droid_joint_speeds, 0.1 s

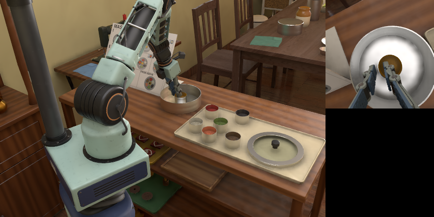R joints -22 49 27 97 -61 31 -101, 515 373 903, 33 10 -94, 18 -98 -4, 20. Torso joints 420. Base. Camera -225 -736 1617, 44 74 -51, 84 -54 -6

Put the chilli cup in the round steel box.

[0.10, -0.16, 0.14, 0.05, 0.14, 0.12, -0.15, 0.86, 0.000, 0.000, 0.000, 0.00]
